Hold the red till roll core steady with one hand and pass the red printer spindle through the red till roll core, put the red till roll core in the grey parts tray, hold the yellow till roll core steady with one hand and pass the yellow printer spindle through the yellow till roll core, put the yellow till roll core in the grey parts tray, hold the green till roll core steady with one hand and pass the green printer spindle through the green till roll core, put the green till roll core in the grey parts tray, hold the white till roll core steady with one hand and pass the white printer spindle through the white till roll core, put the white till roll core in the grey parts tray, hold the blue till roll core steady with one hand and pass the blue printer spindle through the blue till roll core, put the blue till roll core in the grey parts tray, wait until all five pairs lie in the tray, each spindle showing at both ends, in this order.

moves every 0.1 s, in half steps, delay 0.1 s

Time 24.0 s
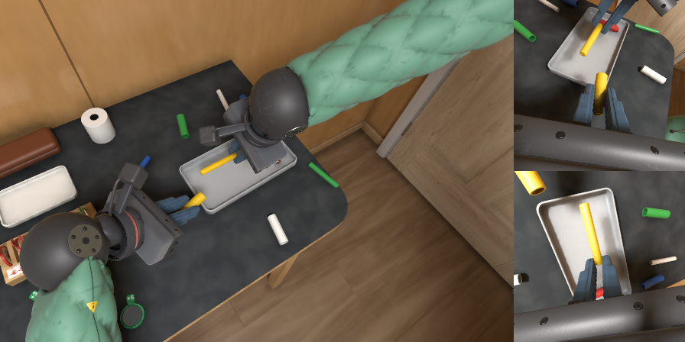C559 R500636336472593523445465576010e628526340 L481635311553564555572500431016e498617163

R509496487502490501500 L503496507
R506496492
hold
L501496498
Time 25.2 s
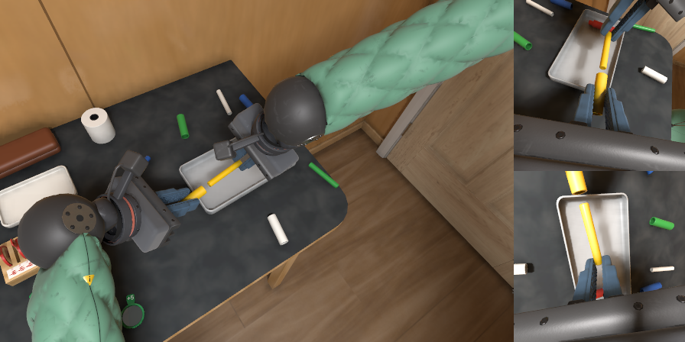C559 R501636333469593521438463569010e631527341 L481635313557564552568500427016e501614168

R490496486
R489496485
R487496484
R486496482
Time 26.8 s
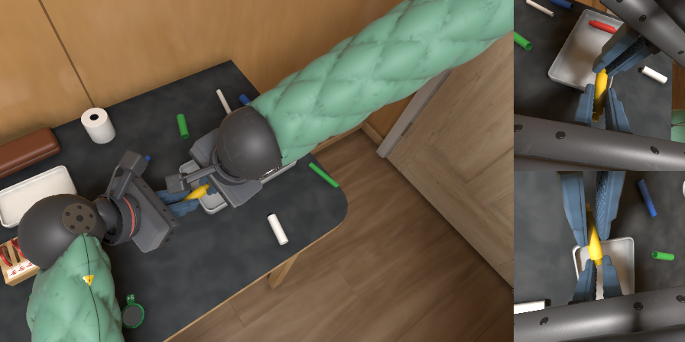C559 R487636320469593521437463568010e611520335 L481635313557564552568500427016e501614168

R502494497502500501514
R502494497502500501512
R502496497500500500500
hold
R503496500
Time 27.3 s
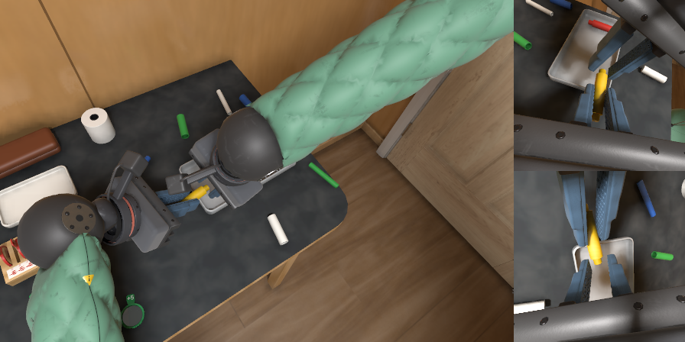C559 R487636320469593522437463568024e611520335 L481635313557564552568500426016e501614169

hold
R504496501
R508496503
R516496509 L501496498500498500500
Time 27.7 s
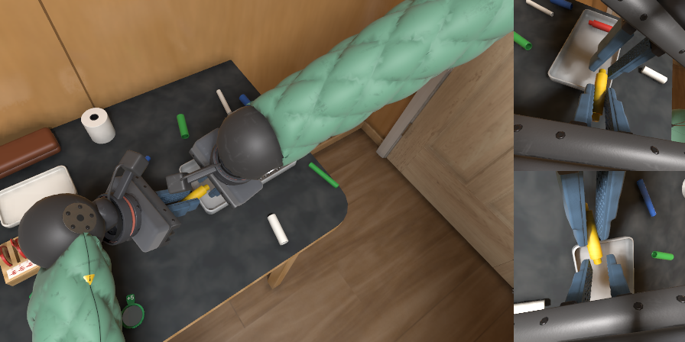C559 R488636320469593522437463568022e612520335 L481635313557564552568500427016e501614169

R523496516 L503496500500496500500
R532496518 L508496503500486500500
R536496515 L510498510500474500500
R544496511500502500500 L513502516499458502500
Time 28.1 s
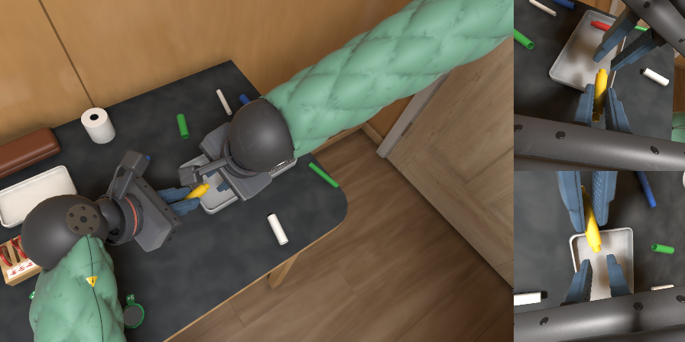C559 R492636324469593522437463568022e618522337 L481635314554564555571499430016e500615167

R555496509498506499500 L515506523499444502500
R565496509496514499513e545518512 L520506527502436501500
R568494511494524498500e545516510 L522506528502436501500
R568494514491532499522e543518508 L520504527500438500500e497494498
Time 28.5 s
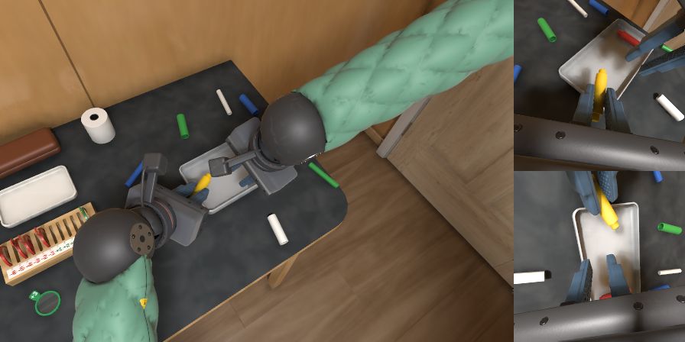C559 R503636326470593521440464572022e630526340 L484637319530565570592500461016e496619158

R567498513488540499500e540520509 L519504526500442500500
R567496513487548501500 L519506526500442500500
R571496514484556501500 L520506527500438500500
R579496517483564503500e550508499 L524504529500434500500e536504563
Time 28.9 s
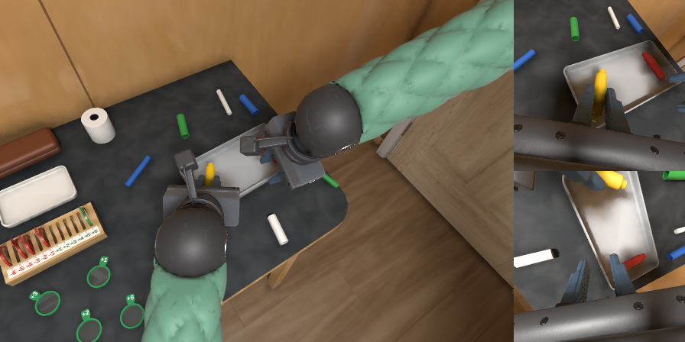C559 R517636329476595521463471588040e643529341 L488639325497565576600500504016e495615157

R582494519481568506500e556492491 L524502529500436500500
R580496518483570510500e550482484 L521504525500446500500
R577500516485574511500e547478482 L518510520500456500500e545502568
R564508514486572512500e535484485 L511516513499472502500e530484551
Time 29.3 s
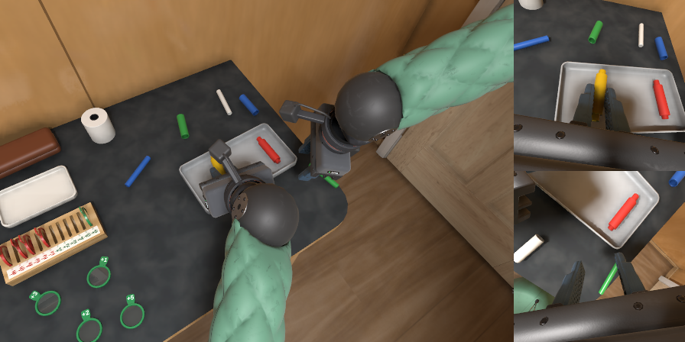C559 R534636334481596519512483598044e657525338 L493641332465565568588500547016e501616169

R549514510487568515500e523494492 L507522507499484502500e519478536
R531520508491558513500 L503524502e514494522
R519522504495546511500 L503522500e512508514
R510520500497530508500 L501520498
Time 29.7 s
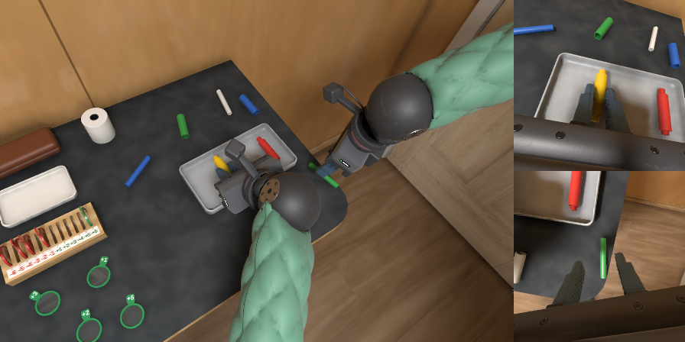C559 R544639336480596519558496581044e663520334 L494645334455564562581500559016e504613174

R506512499499516504500 L501510498
R503506500500508503500 L502504497
L502500497500500500514
L502498497500500500506
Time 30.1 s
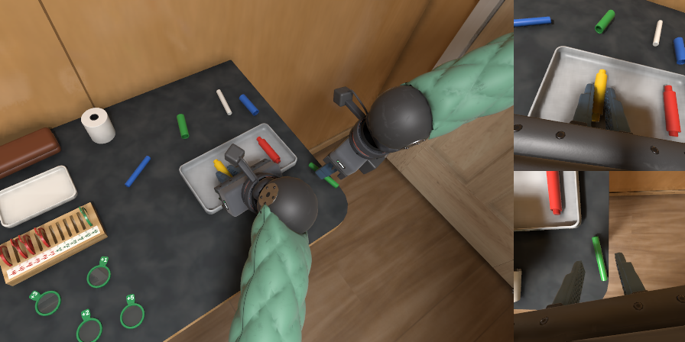C559 R546643337480596521570499571044e664522335 L494649334455565562581500559016e505615174

hold
hold
hold
hold
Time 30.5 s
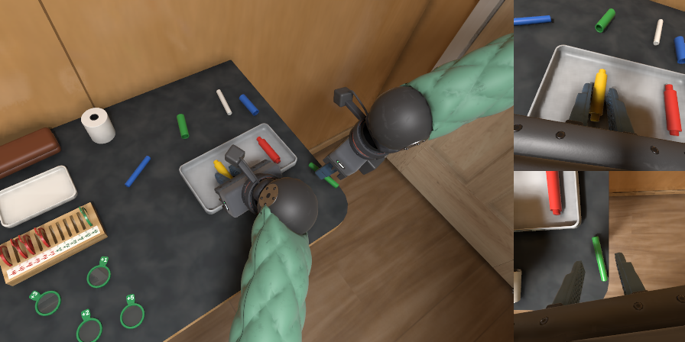C559 R546643337479596521570499571044e664522335 L494649334455565562581500559022e505615174

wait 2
R502500497500500500492 L501488498
R502508497500500500480 L501476498
R500518497 L501460496
R500524497499500502500 L500452490500502500510
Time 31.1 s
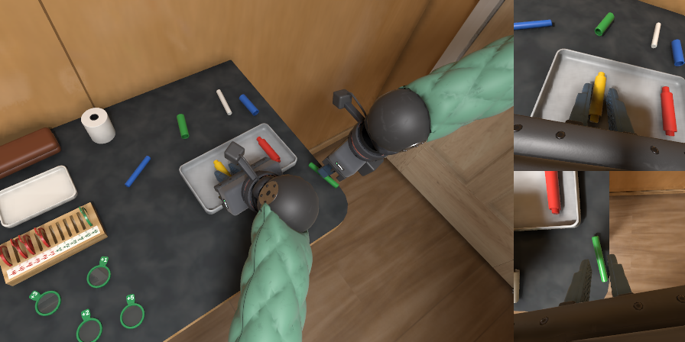C559 R546645337480596521570499571024e663523335 L494646334455565562581500559022e505614174

R501526498 L492458477500508500500
R501522498500500500500 L486470461500516500521
R502514497 L476484437501526498500
R502506497 L470492418501532498500
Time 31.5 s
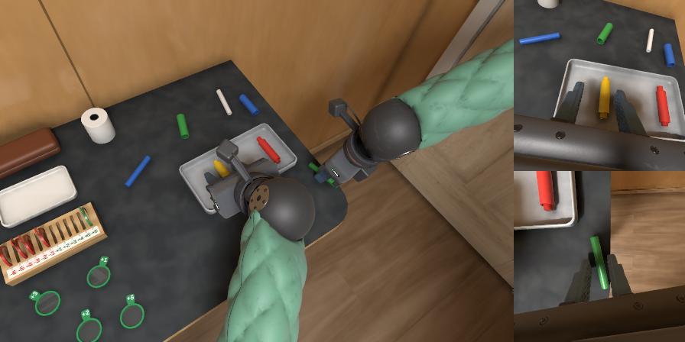C559 R545651337479596520570500571024e662527338 L492639329460565565586500552043e500610169

R502502497 L460496401500536500500
R501498498 L460496393500540500500e449496385
L458498389501542498500e454492379
L458498387501542498500
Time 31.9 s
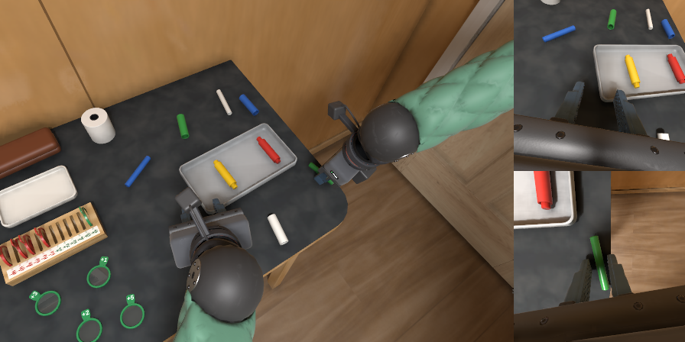C559 R545651337479596520570500571024e662528338 L484639308479565573596500527043e488611145

L458498389501540498500
L460498393500536500500
L466500407500530500500
R503496500 L475500428501522498500
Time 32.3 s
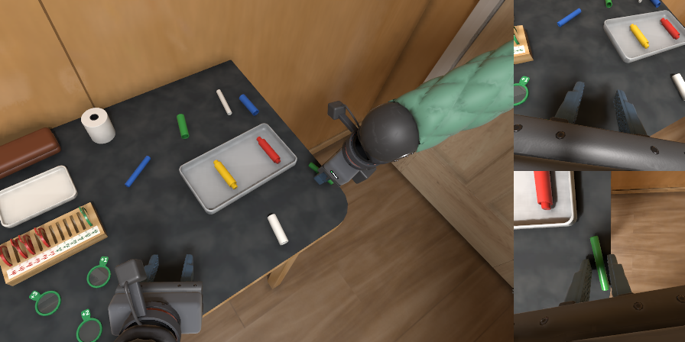C559 R545651337479596520570500571024e662528338 L475639285500565576600500500043e481609119

L483500451501514498500
R503498500500500500476 L490498469
L496496485
R502496497
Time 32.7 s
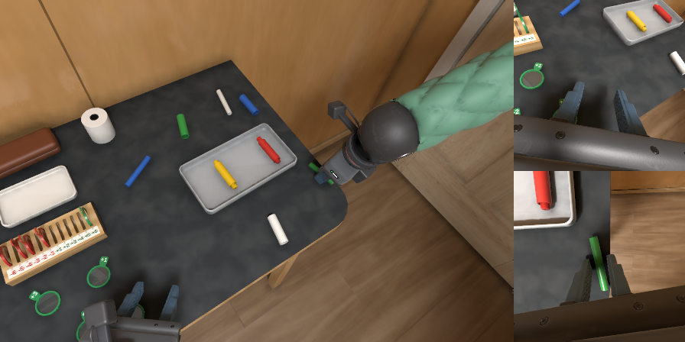C559 R545652337479596520570500571012e662528338 L471640276506564577600500492043e480612108

L502498497
hold
R501496498
hold
hold
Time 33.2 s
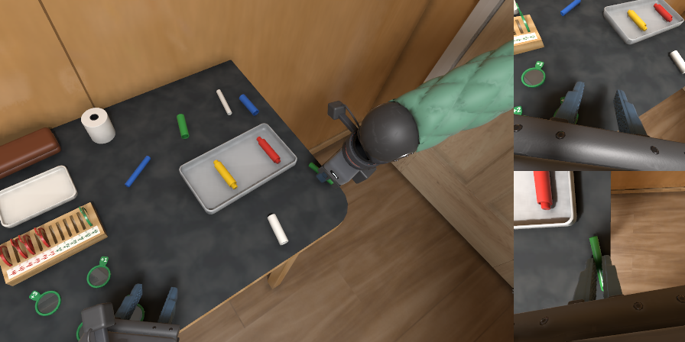C559 R545652337479596520570500571010e662528338 L471640276507564576600499492043e480612108

L501496498
hold
hold
L501496498
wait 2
R502486497 L501496498
R502474497
R500458497
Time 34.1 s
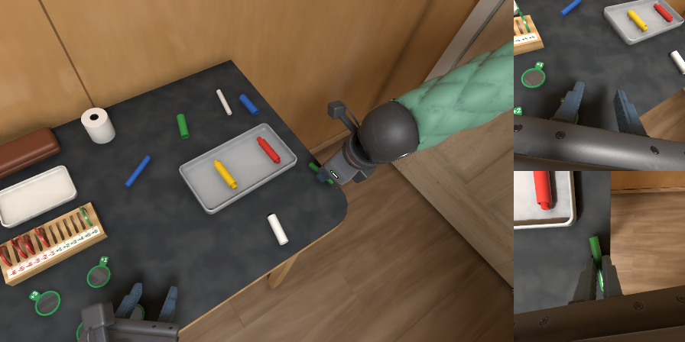C559 R545651337479596520570500571010e662527338 L471640276507564576600499492043e480612108

R496448495500504500500
R483452486500512500500
R469468475500520500500e469528520
R456484466500530500500
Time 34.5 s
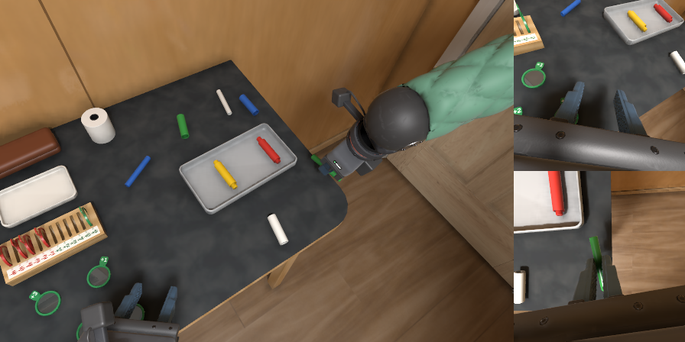C559 R544642335480596521573500568010e663524336 L471639276507564576600499492043e480612108

R446492459500534500500
R449496459502532501500
R458496465502526501500e451592538
R466494471499522502500e455576529
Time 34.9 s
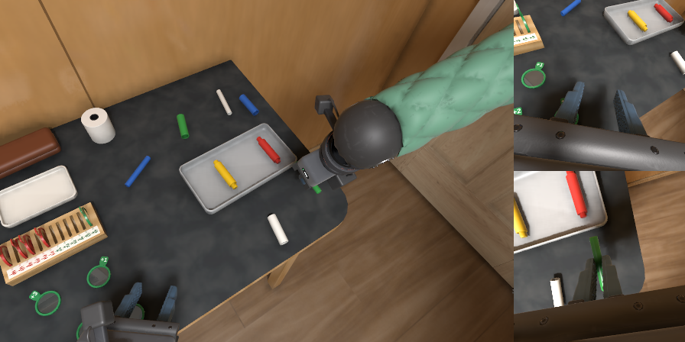C559 R533640328486596525587500550010e653535343 L471640276507564576600499492043e480612108

R471496475499522502500e445534515
R470496474502520501500e425476498 L502494497
R466496468500520500500e407438483
R458496463500524500500e394430476
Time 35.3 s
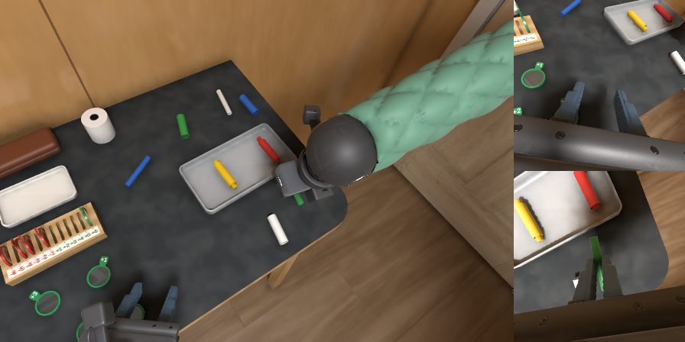C559 R526640323490596528594500535010e643541346 L471640276506564576600499492043e480612108

R450496460500530500500e385442472
R445496456499532502500e380452469
R440498453499532502500e378460465
R435502446499534502500
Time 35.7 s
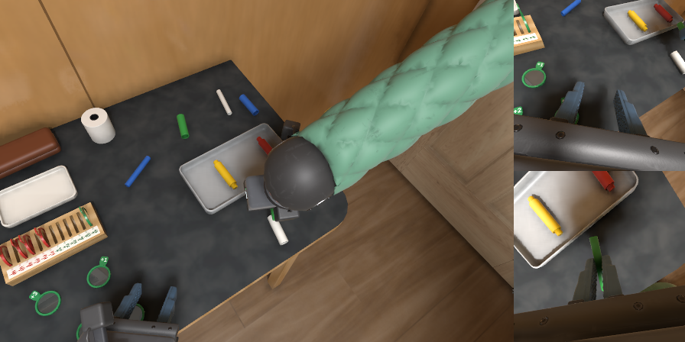C559 R515640315496596529599500514010e621527340 L471640276507564576600499492043e480612108

R438510449500530500500
R450520457500520500500
R471530475499508502500
R489534487
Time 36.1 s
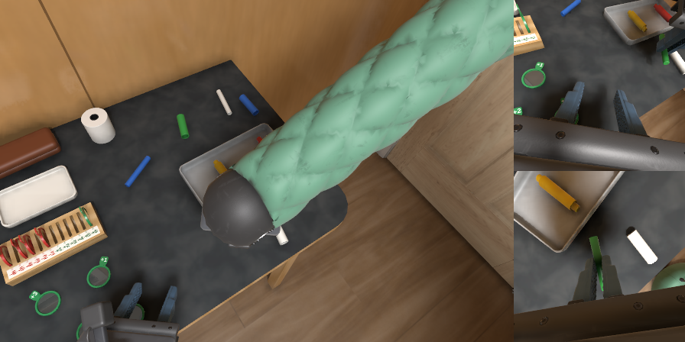C559 R502643305503596529600499493010e598521332 L471640276507564576600499492043e480611108

R500528497
R501520498502500501500
R501510498
R502504497500500500514
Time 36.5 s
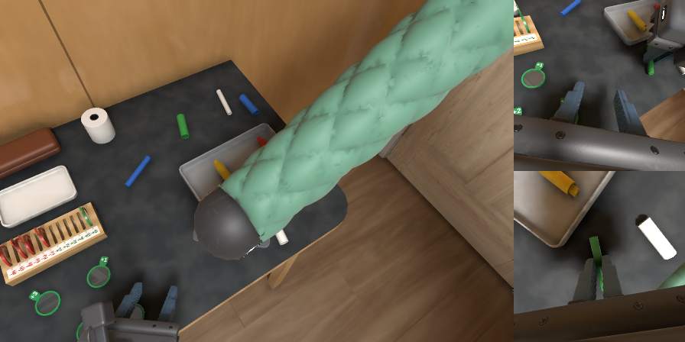C559 R500650303502596529600500492010e593523331 L471639276506564576600499492043e480611108

R502500497500500500510
hold
hold
hold
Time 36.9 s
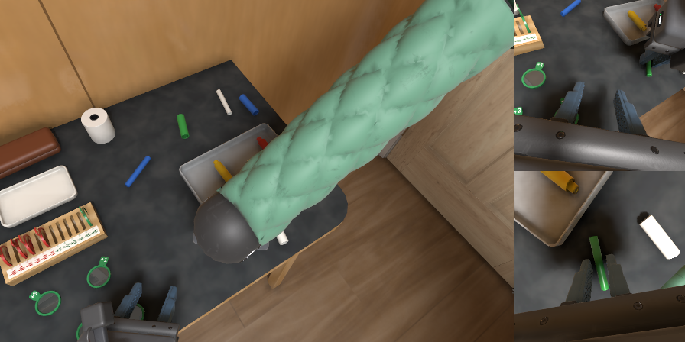C559 R500651303502596529600500492020e592523331 L471640276507564576600499492043e480611108

hold
R501488498 L506496499
R501476498 L510496503
R502458501 L519496508
R498446506500500500510 L524496515
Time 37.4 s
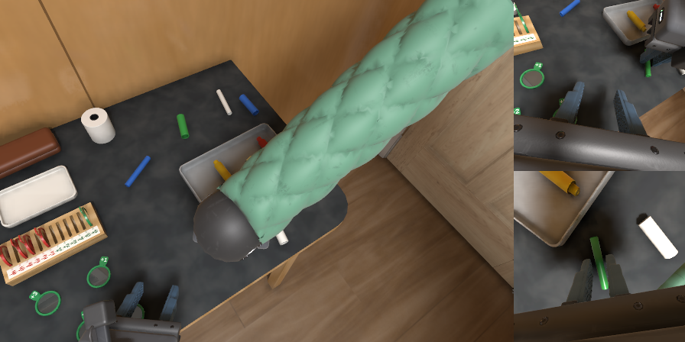C559 R500650303502596529600500492020e593522331 L472640276507564576600499492043e480611109

R491452520500496500500 L531496519
R481468538502492501522 L537498521
R470484562503486500500 L541498525499500502500
R460494580503482500503 L542498527
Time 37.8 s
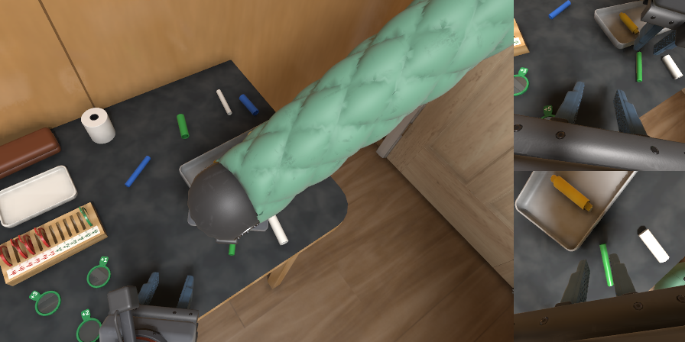C559 R498641308501596529600500495040e598520331 L478639281507564576600499492043e480611112

R453496594503482500500 L542496527
R449496603504480501500 L543496526
R445496608504478501500 L544496524e506500536
R449498606503480502500 L543498523
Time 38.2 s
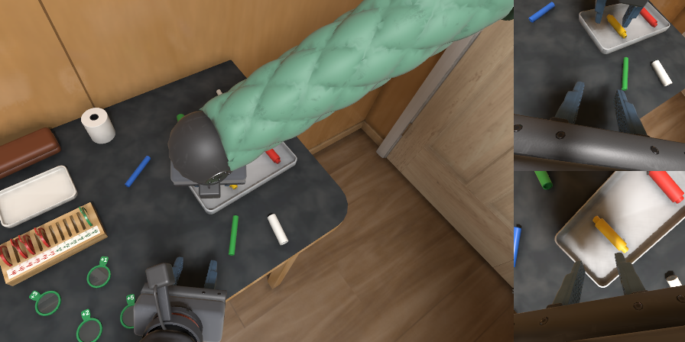C559 R487641328497595531600500509043e598524333 L486640287506565576600500492043e481611119

R449500603503482502500 L541502525
R450504602503482502500 L541506525
R456506586503484502500 L534506522
R467506570503488502500 L528504515
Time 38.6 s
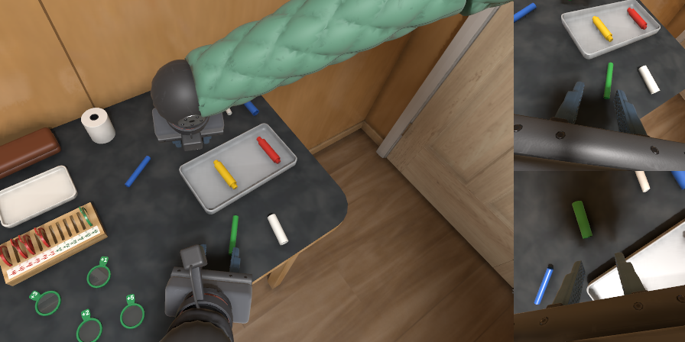C559 R476642351493595531597500523043e594531335 L495641293506565576600500492043e482611125

R478500545 L520502509
R488498528 L514500505
R495496511502498501500
hold
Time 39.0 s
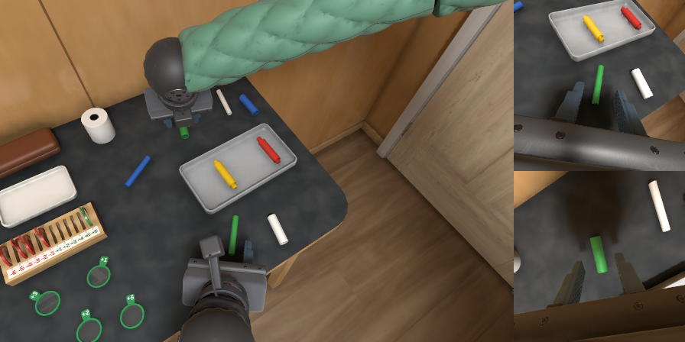C559 R471643362490594532596500528043e591534335 L499642296506565576600500492043e483612128

hold
hold
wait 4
R501500496500500500494 L502502497502498501492
R501506496501500498485 L502508497502498501480
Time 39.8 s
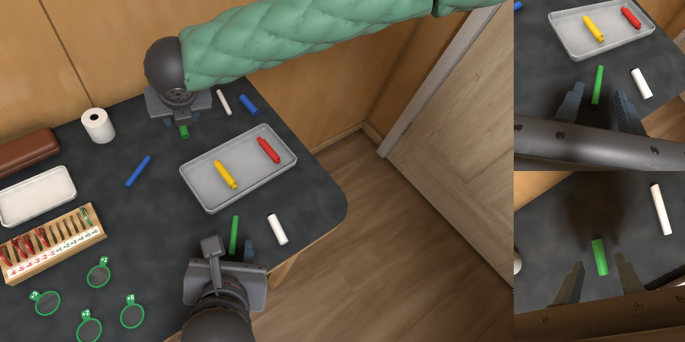C559 R470643363490594532596500529043e591534335 L499642296506565576600500492043e483612128

R502518497 L502518497
R504526498 L500526497
R503526500 L501528498
R501518498502500501500 L502522497
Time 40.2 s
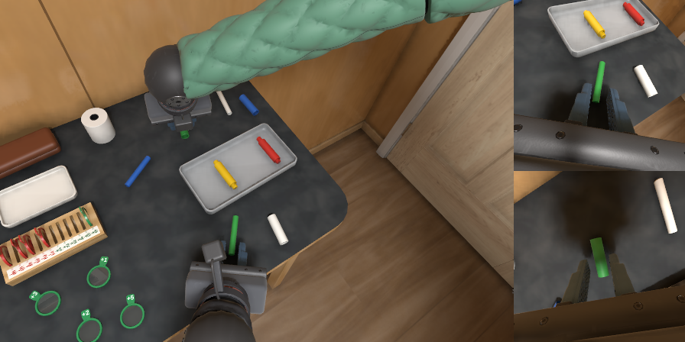C559 R470648363491594533596499529028e589536335 L499646296505564577600500493023e484615128

R502510497 L504512498
R502504497 L502506497
hold
hold
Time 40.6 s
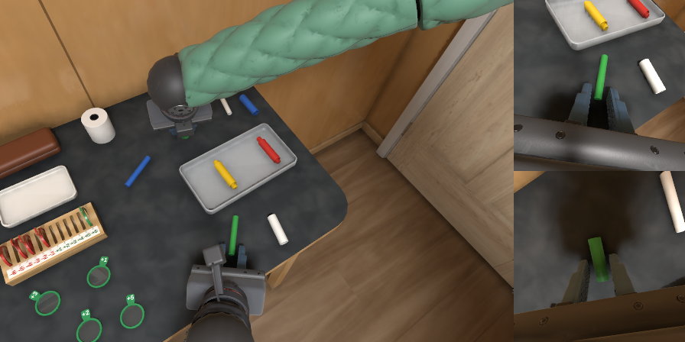C559 R470651363490594533596500529028e588537335 L499650296505564577600500493023e484617128

R502494497500500500471 L502496497500500500477
hold
hold
R503496500
hold
